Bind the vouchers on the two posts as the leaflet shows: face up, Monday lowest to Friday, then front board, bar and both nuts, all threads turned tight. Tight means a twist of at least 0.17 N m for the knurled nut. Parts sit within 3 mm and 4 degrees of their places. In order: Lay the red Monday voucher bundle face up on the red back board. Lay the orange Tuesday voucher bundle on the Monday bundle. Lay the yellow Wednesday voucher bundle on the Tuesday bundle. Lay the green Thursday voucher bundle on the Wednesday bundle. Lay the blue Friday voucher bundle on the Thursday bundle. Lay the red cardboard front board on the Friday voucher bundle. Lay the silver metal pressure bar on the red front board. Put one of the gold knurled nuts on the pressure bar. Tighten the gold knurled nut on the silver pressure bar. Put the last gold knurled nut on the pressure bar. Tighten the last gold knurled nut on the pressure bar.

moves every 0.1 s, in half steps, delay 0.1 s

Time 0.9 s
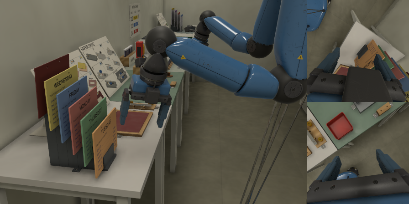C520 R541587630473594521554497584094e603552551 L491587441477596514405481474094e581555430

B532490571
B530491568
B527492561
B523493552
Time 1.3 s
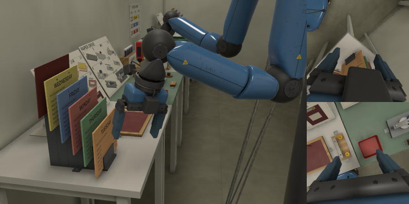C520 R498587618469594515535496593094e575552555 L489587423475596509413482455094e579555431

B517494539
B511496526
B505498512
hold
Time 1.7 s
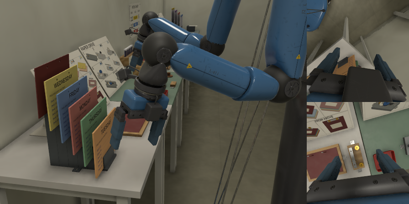C520 R477587608468594512525496597094e558552553 L489587413474596506418482446094e578555431

hold
hold
hold
hold
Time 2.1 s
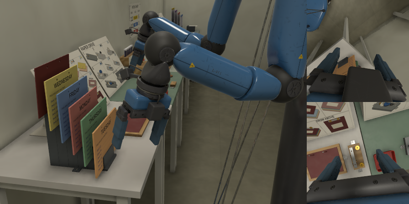C520 R478587608467594512525496597094e558552553 L490587413474596506418481446094e578555431

hold
hold
hold
R500500497501498501500 L499498501499504501500
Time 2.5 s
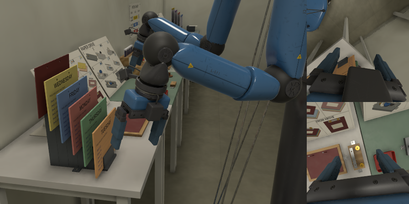C520 R478587608468594512525496597094e558552553 L489587413474596506418481446094e578555431

R497502494504496501460 L496496504499510504460
R495506489507494504460 L490494507496518507460
R493508484510490504460 L487494510494526508460
R493510482511488506460 L484492512493532510500
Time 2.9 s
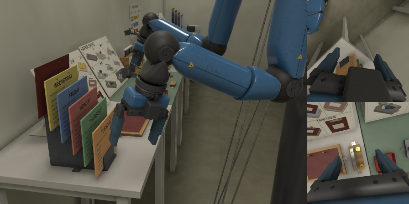C520 R477588606465593514522493597083e559552552 L488586415471596506414477455094e578555431

R492510480513488507460 L483490514493534513500
R492510480513488507467 L484488515493534513460
R492508480513488507500 L484488518491536511460
R492508480513488507500 L481486518491536511462
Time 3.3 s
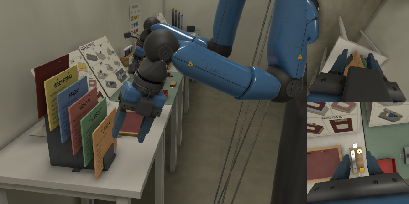C520 R475590602459589520513485598036e563554548 L484584418465593509408467480054e578555431

R490508481513486507500 L483486517494534511500
R492508480513486507500 L483484517494534511500
R492508480514488509500 L481484518491536511500
R493508482514488509500 L483484520491536511500
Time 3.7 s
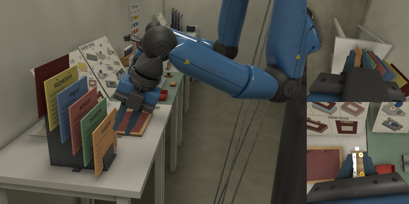C520 R473592598452585524505476597028e568554544 L480581422460591514409459507016e577555431

R493506482513486507500 L484484521491536511500
R493504482511486509500 L484482521493536513500
R493506482511488509500 L484482521494536511500
R495506480513488507500 L486484520493534510500
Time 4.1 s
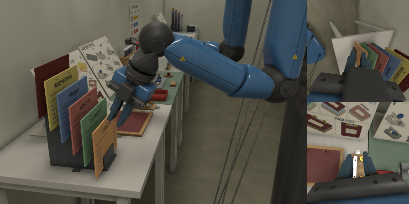C520 R472593594445579526497466594028e573555541 L476577426457588520419453534016e575555431

R495506480513488507500 L486484520491534511500
R495504480513486507500 L486482520491536511500
R495504480513486507500 L486482522493536513500
R495504480513488507500 L486484522493536513500
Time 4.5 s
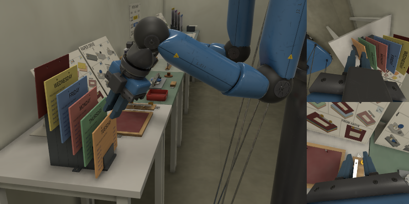C520 R470595589438573528490457590028e578555538 L473574431456586526435450557016e572554430

R495504480514488509500 L487482521493536510500
R497504480514488509500 L486482520493534510500
R497504480511488509500 L487484521493534513500
R496504479511486509500 L487484521493536513500
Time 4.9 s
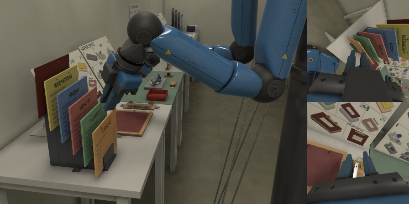C520 R469596585431566529485447584028e583554536 L470570435456584533458449575016e567554430

R496504479513486507500 L488482520491536511500
R498504477513488507500 L488482520491534511500
R498504477513488507500 L488484520493534513500
R498502477514488509500 L488486520493536513500
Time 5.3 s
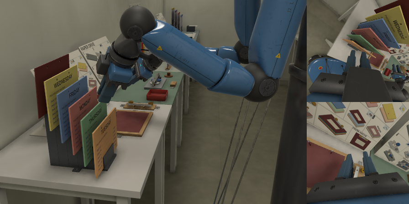C520 R469597580425560528480439576028e587554535 L467566440459582539484451586016e563553429

R499502476514488509500 L487484521493536513500
R502504476513488507500 L488484520493534513500
R502504476513488507500 L488484517491534511500
R500504475513488507500 L488486517491536511500
